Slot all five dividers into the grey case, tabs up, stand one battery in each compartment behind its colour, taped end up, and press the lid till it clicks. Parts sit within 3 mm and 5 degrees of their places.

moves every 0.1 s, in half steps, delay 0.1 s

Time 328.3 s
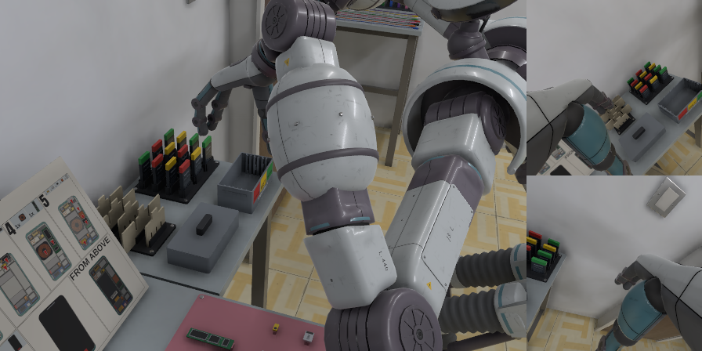C531 R525621586500600500416500555119t521486652i530630654m506630655e611580668 L496607462500600500583500445119t521514652i530370654m506370654e546630368

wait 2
L498500499 B499499500
L494500499 B498498500
L492500498 B497497500
L492500498 B497497500
L489500499 B496496500
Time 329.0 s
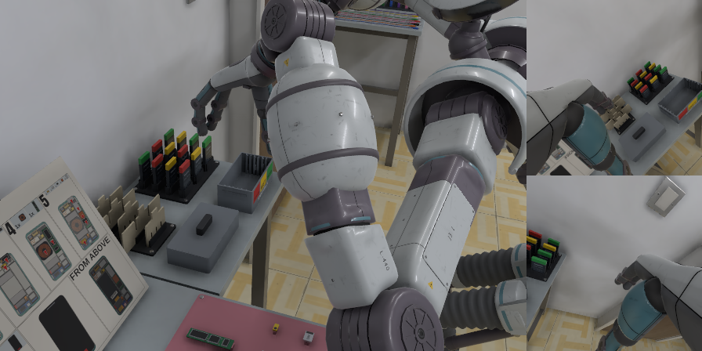C531 R526621586500600500416500555119t521486652i530630654m506630655e613580668 L496607462500600500583500445119t521514652i530370654m506370654e547630368

L486500497 B495495500
L484500496 B494494500
L484498496 B493493500
L481498497 B493492500
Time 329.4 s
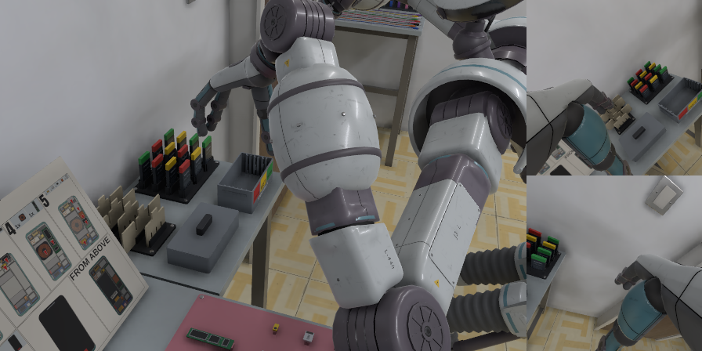C531 R529621586500600500416500555119t521486652i530630654m506630655e616580669 L496608462500600500583500445119t521514652i530370654m506370654e550629369

L478500495 B492492500
L475500496 B491491500
L473500495 B491491500
L474500493 B490490500
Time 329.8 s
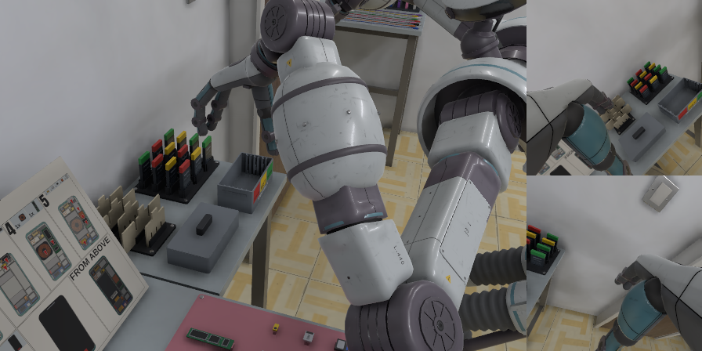C531 R534621587500600500416500555119t521486652i530630654m506630655e621580670 L496607463501600500583500445119t521514652i530370654m506370654e554628370

L472500494 B490490500
L472500494 B489489500
L470500493 B489489500
L470500493 B488488500
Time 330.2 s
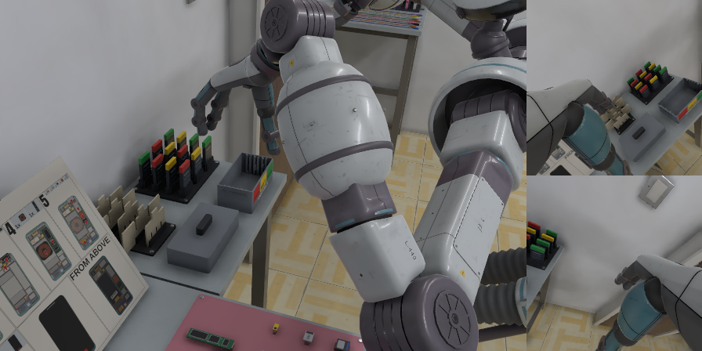C531 R540621589500600500416500555119t521486652i530630654m506630655e627580671 L496607462501600500583500445119t521514652i530370654m506370654e559627372

L468500492 B488488500
L467500494 B488488500
L467500494 B488488500
L465500493 B488487500
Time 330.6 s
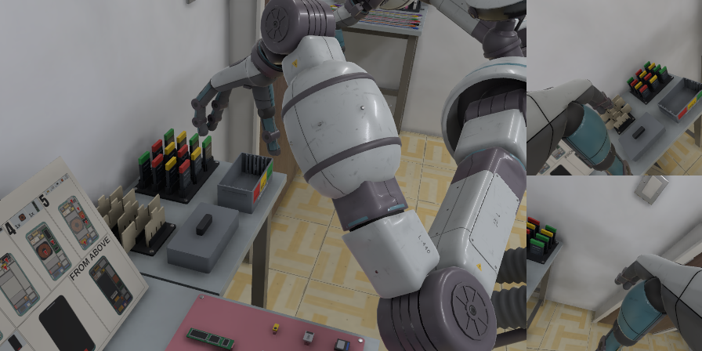C531 R547621590500600500416500555119t521486652i530630654m506630655e634580673 L496607463500600500583500445119t521514652i530370654m506370654e565625374

L466500491 B488487500
L467500494 B488487500
L467500494 B487488500
L465500493 B487488500
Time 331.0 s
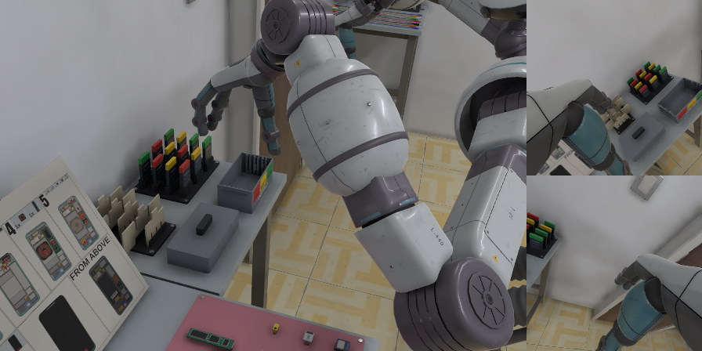C531 R554621592500600500416500555119t521486652i530630654m506630655e641580674 L496607463501600500583500445119t521514652i530370654m506370654e571623376

L466500491 B488488500
L468500492 B489488500
L469500495 B489488500
L469500495 B489488500
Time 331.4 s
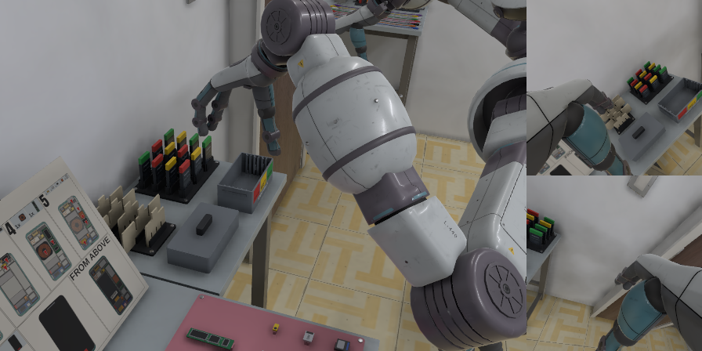C531 R561621593500600500416500555119t521486652i530630654m506630655e648580676 L496607463501600500583500445119t521514652i530370654m506370654e576620378

L472500494 B489489500
L474500493 B490490500
L474502493 B490491500
L473502495 B491491500
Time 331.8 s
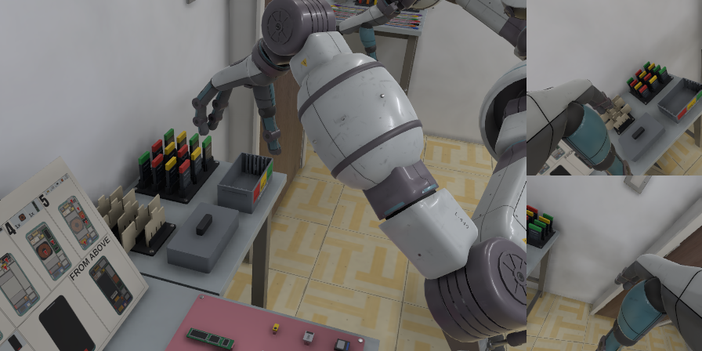C531 R567621595499600500416500555119t521486652i530630654m506630655e654580677 L496607463500600500583500445119t521514652i530370654m506370654e581618380

L475500496 B491491500
L480498496 B492492500
L481500497 B493493500
L484502496 B494494500
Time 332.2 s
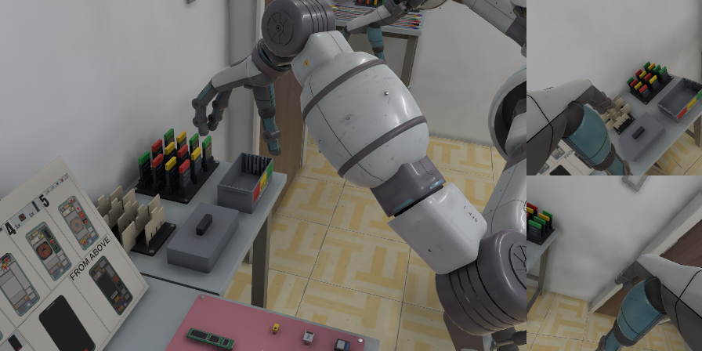C531 R572621596499600500416500555119t521486652i530630654m506630655e659580678 L496607463500600500583500445119t521514652i530370654m506370654e584616381

L484502496 B495494500
L486500497 B495495500
L489500499 B496496500
L492500498 B497497500
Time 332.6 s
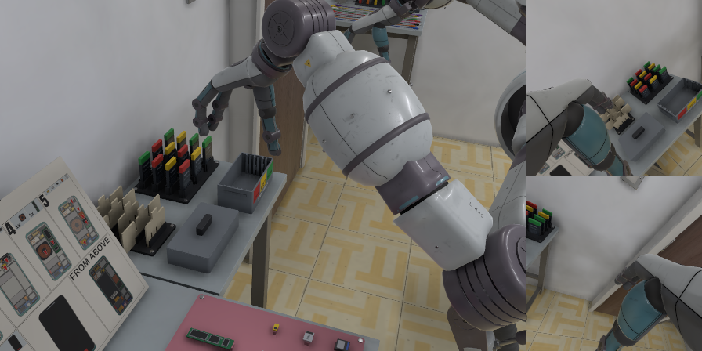C531 R575621596500600500416500555119t521486652i530630654m506630655e662580678 L496607463500600500583500445119t521514652i530370654m506370654e586615382

B498497500
L494500499
L497500501
hold
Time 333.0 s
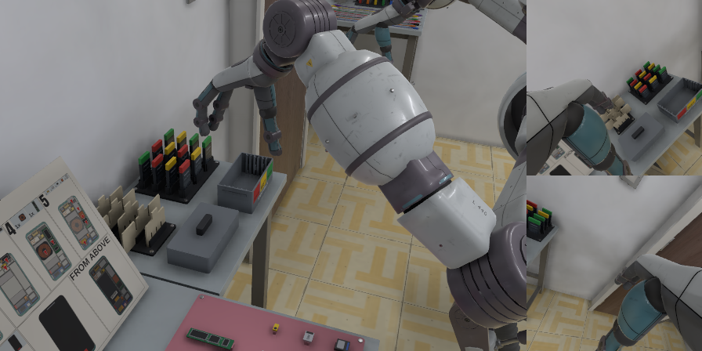C531 R576621597500600500416500555119t521486652i530630654m506630655e663580679 L496607463500600500583500445119t521514652i530370654m506370654e587615383

hold
hold
hold
hold
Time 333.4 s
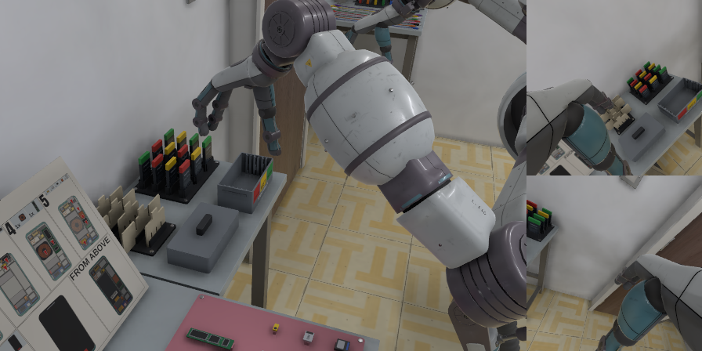C531 R576621597500600500416500555119t521486652i530630654m506630655e663580679 L496607463500600500583500445119t521514652i530370654m506370654e587615383

Lm500501500
Li497500500m500518500
Li494500500m500549485
Li493500499m502566457
Li495500499m503551443
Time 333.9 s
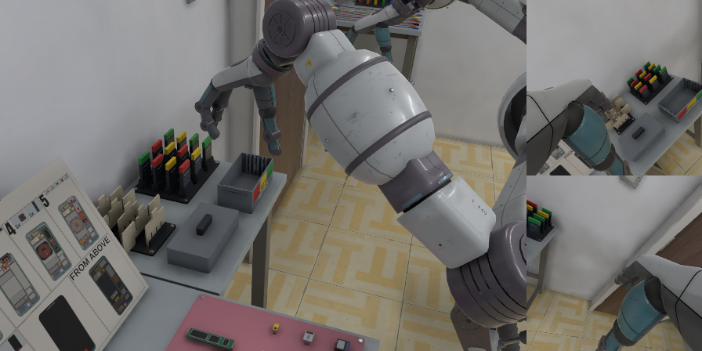C531 R576621597500600500416500555119t521486652i530630654m506630655e663580679 L496607463500600500583500445097t521514652i524371653m506422636e587615383

Lm503523458
Lm501506481
Lm500501494
hold
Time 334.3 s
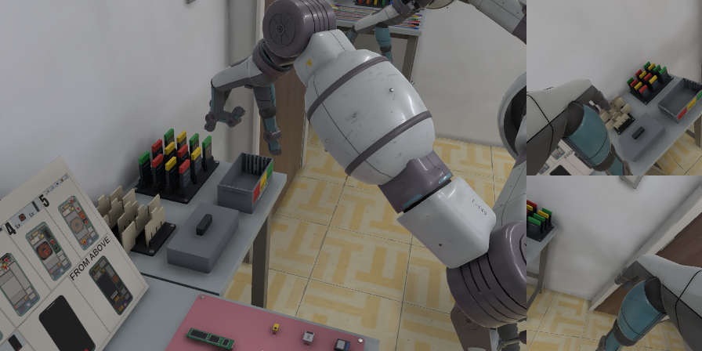C531 R576621597500600500416500555119t521486652i530630654m506630655e663580679 L496607463500600500583500445085t521514652i522371653m509445593e587615383

Lm500500499
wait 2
L483502507500496500500t500497501i500510502
L463506514502490501500t500494501i500513502
L439510522501486503500t500491501i500514501
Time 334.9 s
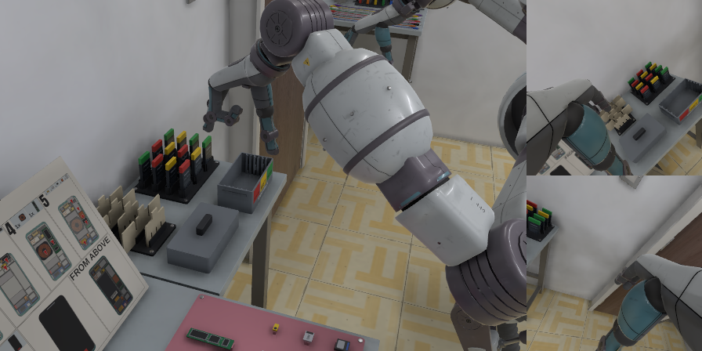C531 R576621597500600500416500555119t521486652i530630654m506630655e663580679 L493608464500600501585500447078t522511653i522380654m509445593e585613383

L423514525500482504500t500490500i500511500
L416512530500480504500t500490500i500511500
L413512531502478505500t500490500i500511500
L413512531502478505500t500490500i500511500
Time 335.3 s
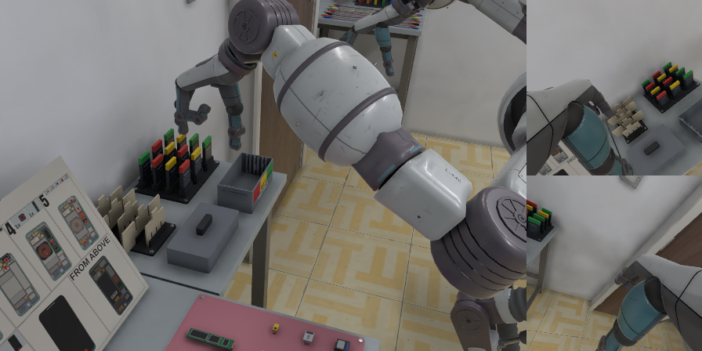C531 R576621597500600500416500555119t521486652i530630654m506630655e663580679 L476610470499600501592502460057t522498653i522395654m509445593e578602388

L414514529502478505500t500489500i500510500
L416516530502478505500t500489500i500510500
L416520530501480507500t499489500i500510500
L421530528501482507500t500489500i501511500e462466541
